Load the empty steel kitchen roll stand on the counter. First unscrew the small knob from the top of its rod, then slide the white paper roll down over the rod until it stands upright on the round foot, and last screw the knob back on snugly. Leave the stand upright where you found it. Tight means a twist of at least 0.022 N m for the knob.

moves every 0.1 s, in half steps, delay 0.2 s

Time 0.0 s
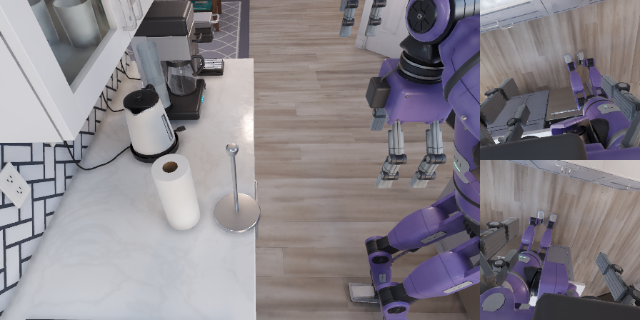C546 R561576435500600500502500600128e614548491 L561598349500600500502500600128e596565277

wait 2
R499500504498504500500
R499498512496508501500
R497496520493512502500
R498496526491518502500e518508521
R496496532489524502500e523512526
R497496536485528501500e523518532
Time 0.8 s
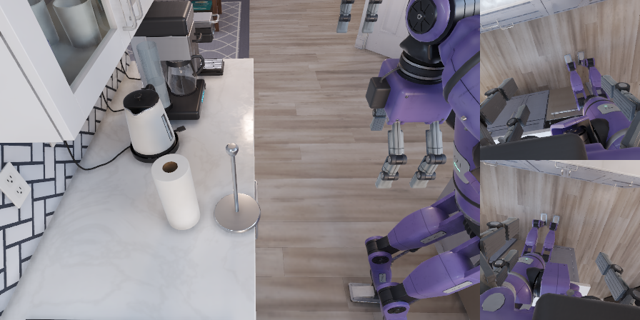C546 R560576438499600496509504599128e615549494 L561598349500600500502500600128e596565277

R496500544481532502500e526526539
R494502550479534501500e527530543
R493504554476538498500e526536547
R493508554472540495500e523544549
R489514553469542492500e518552552
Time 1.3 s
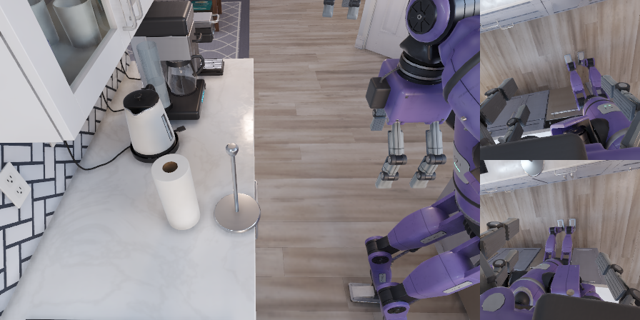C546 R559575450495598480538520590128e622555503 L561598349500600500502500600128e596565277

R485520552466542488500e514560553
R482526549464542485500e510566552
R479536542462542480500e500576549
R474540531459538476500e491582545
R469546519458534469500
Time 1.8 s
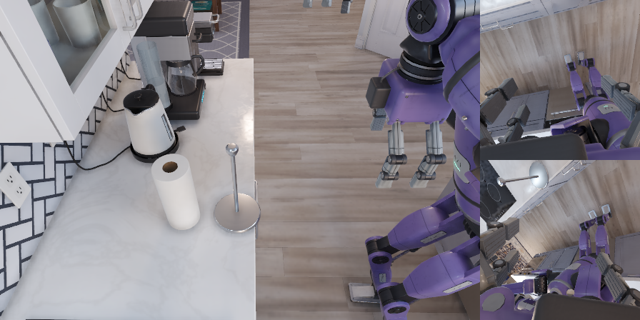C546 R556581464491588453573538557128e627571518 L561598349500600500502500600128e596565277

R462550503459532465500e468588531
R456556485460528460500e455590524
R455556464461520456500e441590515
R453552446464514452500e427586503
R453550429472508452500
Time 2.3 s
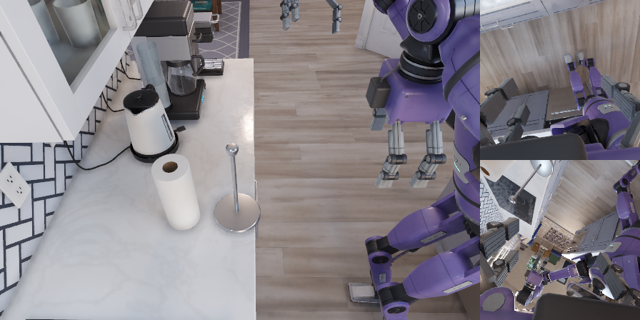C546 R546594465497565424596524517128e620595528 L561598349500600500502500600128e596565277

R458542418481500458500
R461534414491492469500
R464526417500486482500
R465520422510486492500
R466516426517488498500e415500444
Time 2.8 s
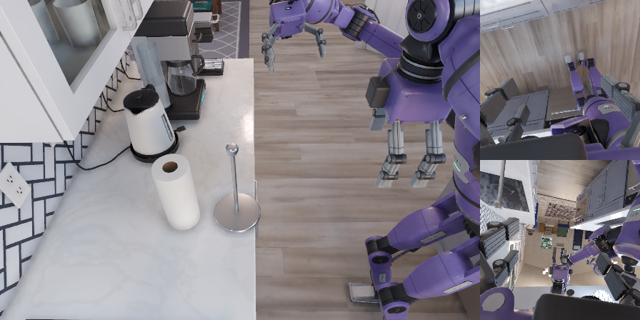C546 R534606445519547414598489515128e596615523 L561598349500600500502500600128e596565277

R461514431523492499500e421482442
R459516432530496497500e427470437
R457518432533504491500e432464434
R457518430536512488500e442456435
R461522431539518485500e447452432
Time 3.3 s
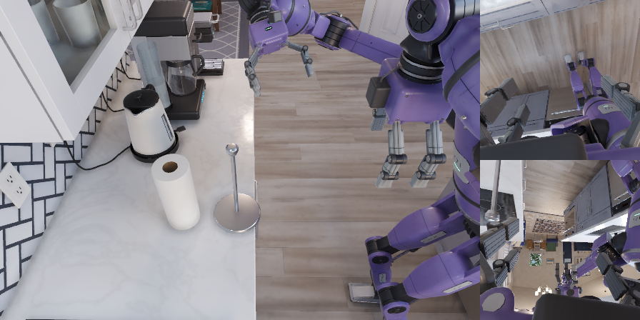C546 R523611424529562428596479521128e571615507 L561598349500600500502500600128e596565277

R465520434541522485500e458446434
R465522440542526488500e465444434
R467516449543528492500e474444436
R469512458542530498500e480438438
R471508466539530501500e489438444
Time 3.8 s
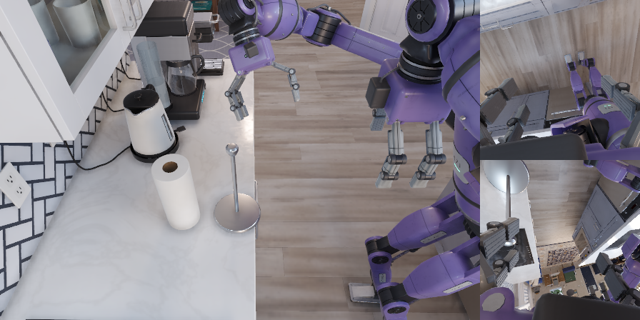C546 R513616406529582450592462491128e557601487 L561598349500600500502500600128e595565277

R472504473536530505500e490442446
R472498479534530506500e498448448
R475494486531528508500e498450448
R476490490528526511500e504452456
R479488493526524512500e505458460
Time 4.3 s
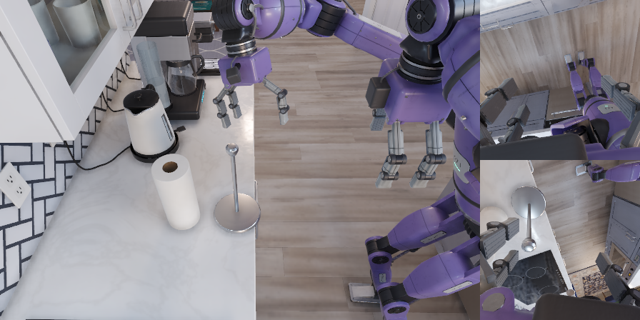C546 R505617398517595475584473454128e553585470 L561598349500600500502500600128e596565277

R483482496522522511500e508460465
R484488498518520511500e509466471
R485488501514516510500e508470475
R487488501512512509500
R491490502508510508500
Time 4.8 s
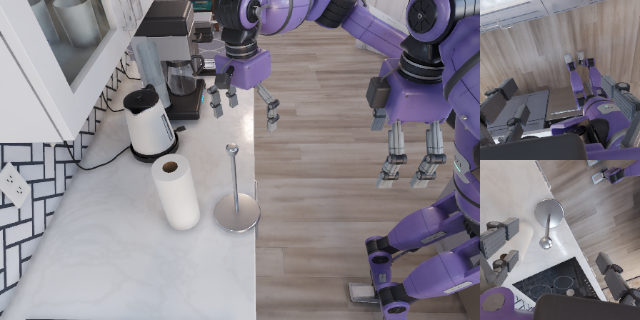C546 R500614396505600494574492433128e554574459 L561598349500600500502500600128e596565277

R496492501505506505500
R498496500503502503500
hold
hold
hold
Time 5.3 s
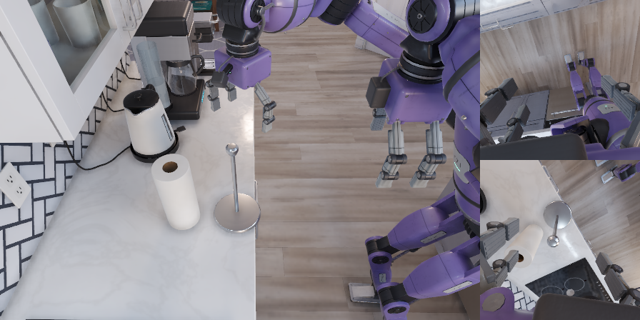C546 R499612396500600500569500428128e555570455 L561598349500600500502500600128e596565277

R497508497500522500462
R493518494500548500460
R488534489500572498460
R483544484500588500500
R482552481500594500500e494506482
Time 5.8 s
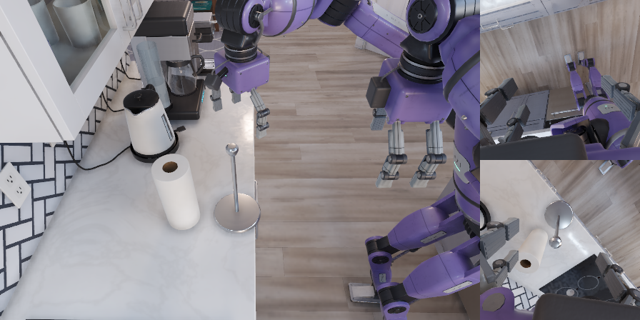C546 R497615395500600500549500413128e555570455 L561598349500600500502500600128e596565277

R483552484498596500460
R489546487500596502460
R493538488500592502460
R496528493500576502500
R497524495500558500500
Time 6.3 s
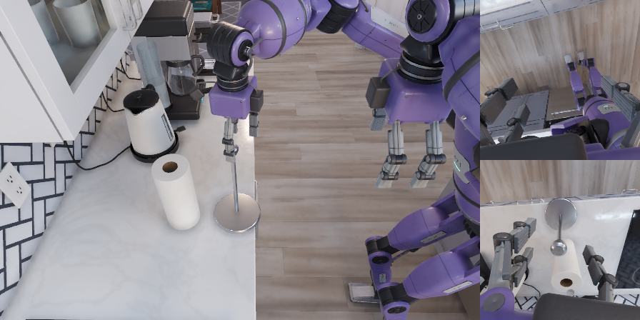C546 R493628391501600500462500408088e553573450 L561598349500600500502500600128e596565277

R499514498500532500500
hold
R500498500
hold
hold
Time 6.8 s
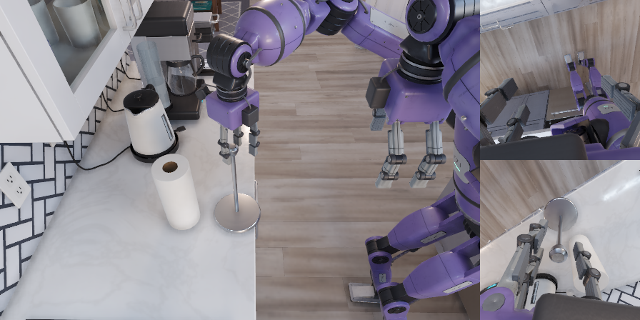C546 R493632390500600500431500427052e553573449 L561598349500600500502500600128e596565277

hold
hold
R500500498500500500475
hold
hold
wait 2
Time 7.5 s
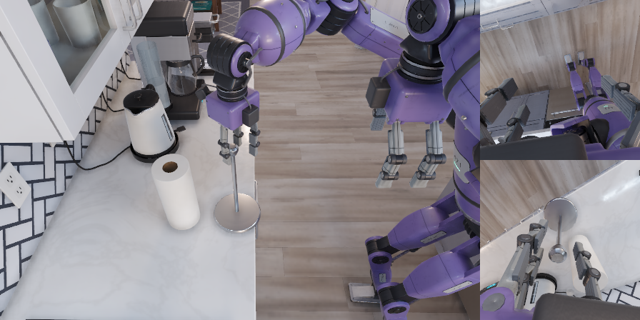C546 R493632390500600500432500427050e553573449 L561598349500600500502500600128e596565277

hold
R500500500500500500495
hold
R500500500500496500500
R501500502500476500500
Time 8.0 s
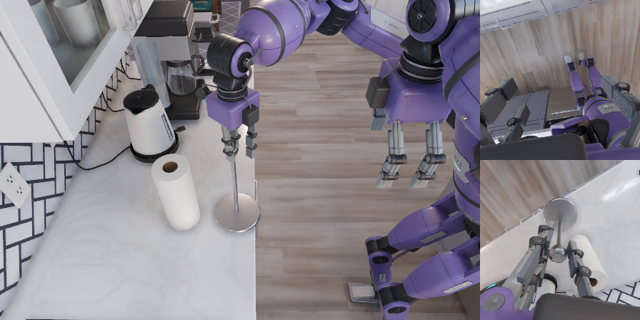C546 R493632390500600500432500427030e553573449 L561598349500600500502500600128e596565277

R503500505500452500500
R504500507500426500500
R503500511500406500500
R501500513500396500500e498510516
R499500512500394500500e495512511
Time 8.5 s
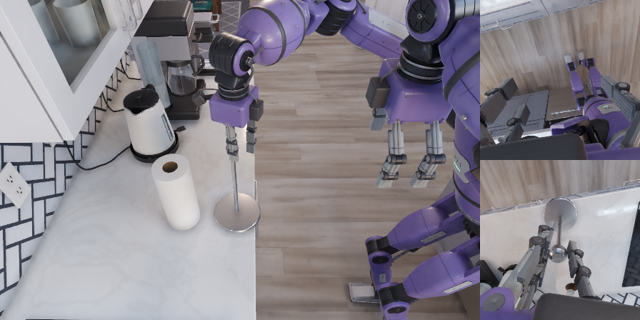C546 R494632391500600500470500405030e552575451 L561598349500600500502500600128e596565277

R497500512500396500500e495514511
R496500509500396500500e496514509
R494500509500394500500e493512502
R492500506500394500500
R491500504500396500500
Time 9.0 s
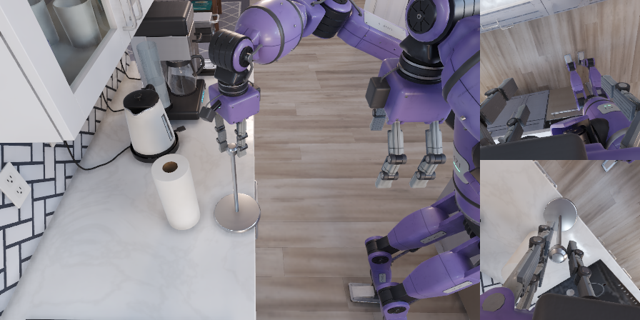C546 R493632395500600500564500423030e551578455 L561598349500600500502500600128e596565277

R489500502500394500500
R490500500500394500500
R488500497500394500500
R489500495500394500500
R491500494500396500500
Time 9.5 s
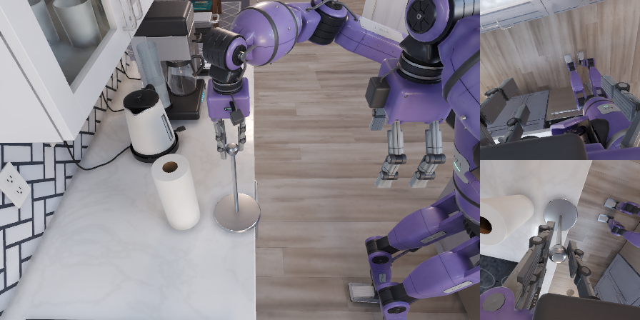C546 R490632396500600500599500513030e549583455 L561598349500600500502500600128e596565277

R492500490500396500500
R494500490500394500500e494504482
R497500489500394500500e497500485
R499500487500396500500
R499500487500396500500
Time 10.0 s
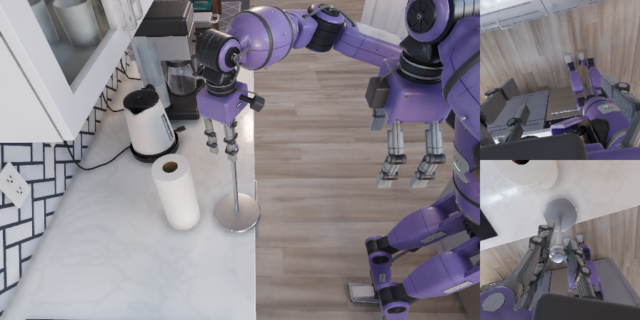C546 R487632394500600500542500591030e548586451 L561598349500600500502500600128e596565277

R501500488500400500500
R504500491500422500500
R503500495500450500517
R502500499500476500500
hold
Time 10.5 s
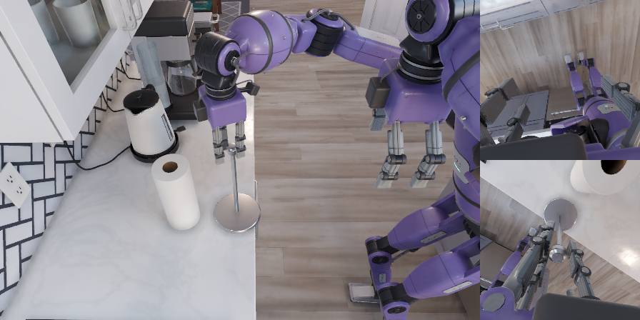C546 R487632391500600500459500591030e547587448 L561598349500600500502500600128e596565277

hold
hold
hold
hold
hold
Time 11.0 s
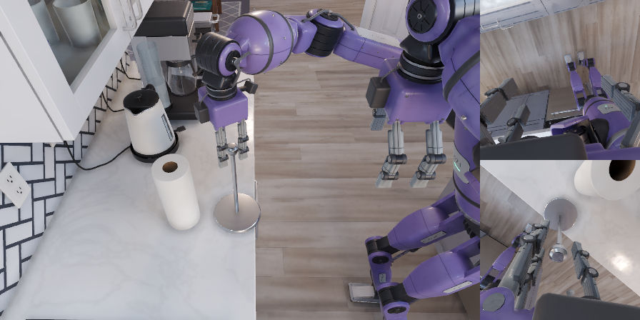C546 R487632391500600500454500589047e547588448 L561598349500600500502500600128e596565277

R499500504500526500500
R499500506500554500500
R498500510500582500500
R499500512500602500500
R501500513500612500500
R505500512500614500500
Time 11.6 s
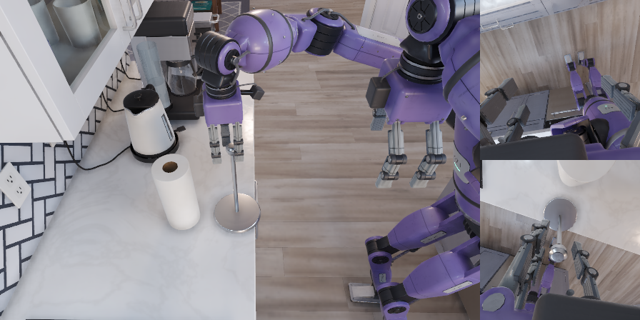C546 R487632392500600500500500600047e547587448 L561598349500600500502500600128e596565277

R508500510500614500500e506484516
R510500511500614500500e506484516
R511498507500614500500e505488514
R511500505500614500500e507486514 Le502500500
R512500503498614500500e509484514
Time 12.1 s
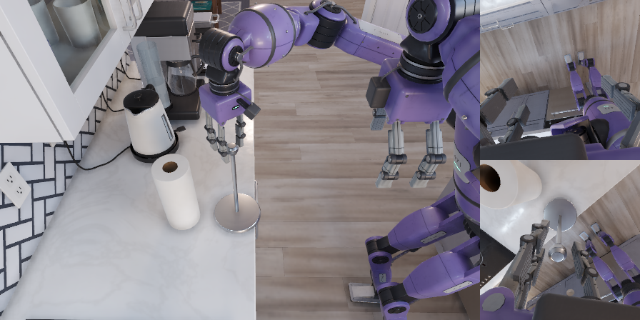C546 R489632395500600500588500547047e549584452 L561598349500600500502500600128e596565277

R515502499498614500500e507486512
R514496495500614500500e508480502
R512500493500614498500
R509500490500614500500
R507498489500614500500
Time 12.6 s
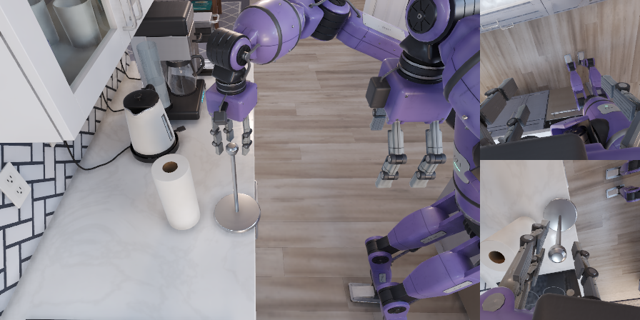C546 R492632395500600500582500443047e551580455 L561598349500600500502500600128e596565277

R505500489500612500500
R503500488500612500500
R499500485500614500500
R497502487500610500500e507480481
R496500491500590500500
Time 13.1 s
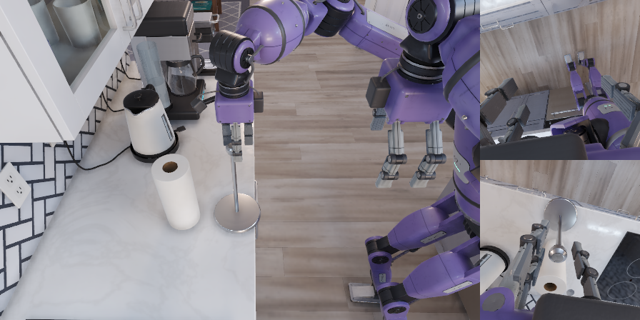C546 R494632392500600500488500401047e552576453 L561598349500600500502500600128e596565277

R495498495500566500500
R497500497500536500500
hold
R500500500
hold
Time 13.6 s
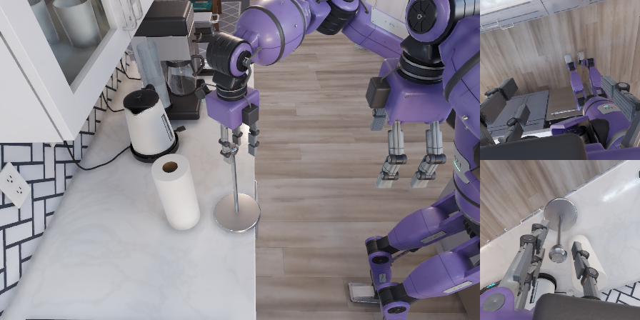C546 R493632390500600500432500427047e553573449 L561598349500600500502500600128e596565277

R500500500500500500481
hold
hold
hold
hold
hold
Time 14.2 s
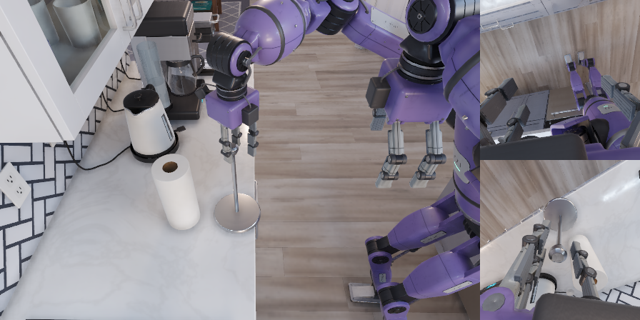C546 R493632390500600500432500427036e553573449 L561598349500600500502500600128e596565277

R502500500500500500497
hold
R502500500500496500500
R501500502500476500500
R505500505500452500500
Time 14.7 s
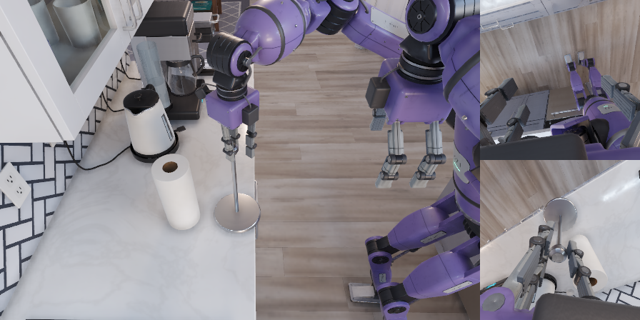C546 R493632390500600500432500426029e553573449 L561598349500600500502500600128e596565277

R504500507500426500500
R503500511500406500500
R503500511500398500500
R501500513500396500500
R497500512500394498500
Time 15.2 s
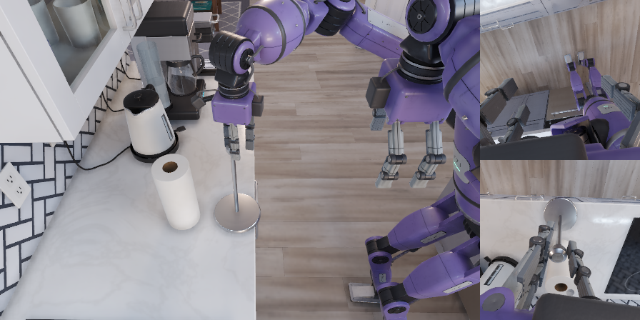C546 R494632392500600500489500401029e552575452 L561598349500600500502500600128e596565277

R495500511500394498500e498512508
R494500509500396500500e495510503
R492500508500396500500e497510503
R490500506500396500500e492516498
R489500503500396500500e491516494
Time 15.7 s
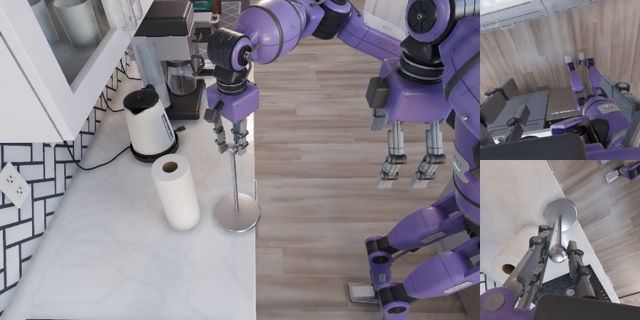C546 R492631395500600500578500437029e551579455 L561598349500600500502500600128e596565277

R489500502500394500500
R490500500500394500500
R491500496500396500500
R489500493500396500500
R492500492500394500500
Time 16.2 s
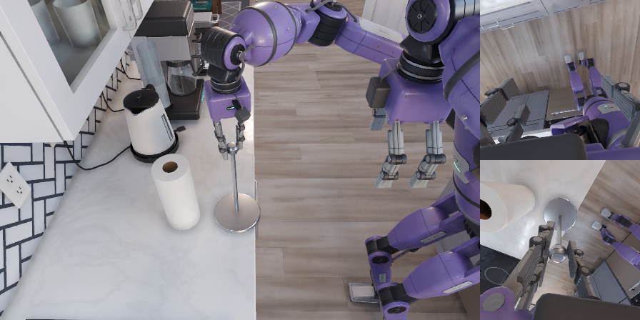C546 R489631395500600500595500532029e549583454 L561598349500600500502500600128e596565277

R494500490500394500500
R495500488500396500500
R497500489500396500500
R501500488500394500500e497500487
R503500488500400500500
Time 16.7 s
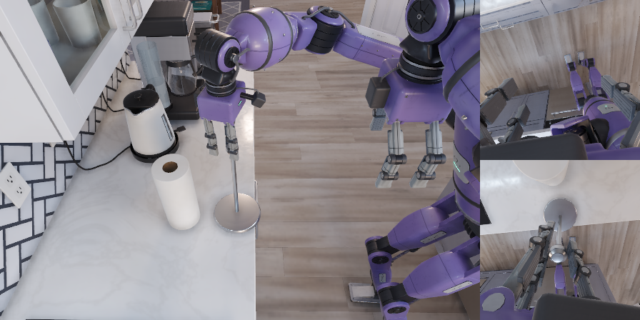C546 R487631393500600500524500597029e547587450 L561598349500600500502500600128e596565277

R504500491500424500500
R503500495500452500518
R502500499500476500500
hold
R500500500
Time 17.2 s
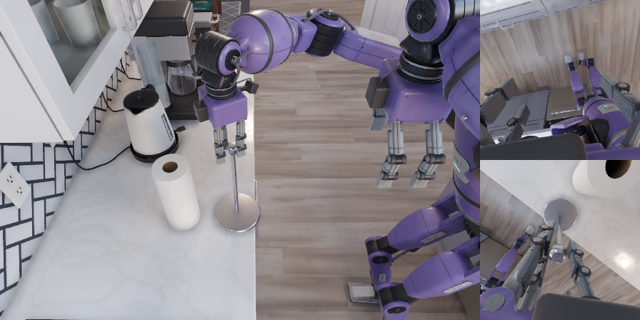C546 R487631391500600500455500590029e547587447 L561598349500600500502500600128e596565277

hold
hold
hold
hold
R500500502500524500500
R499500506500554500500
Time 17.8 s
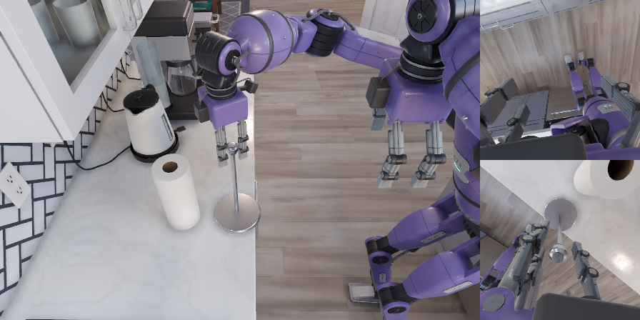C546 R487631391500600500455500589048e547587447 L561598349500600500502500600128e596565277

R498500510500582500500
R499500512500602500500
R501500515500612500500
R505500514500614500500
R508500510500614500500e508486518
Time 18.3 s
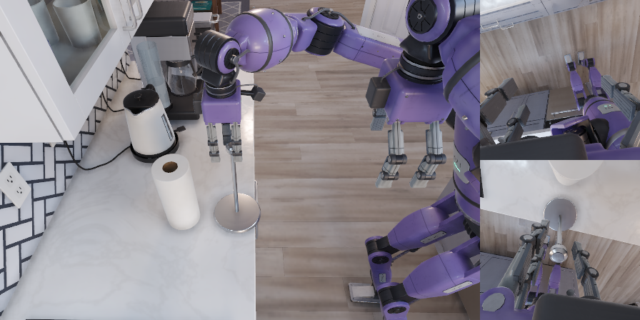C546 R487631392500600500511500599048e547587449 L561598349500600500502500600128e596565277

R510498509500614500500e506484516
R513498507500614500500e506486516
R513502505500614500500e507486514 Le496506499
R512502503498614500500
R513500499498612500500
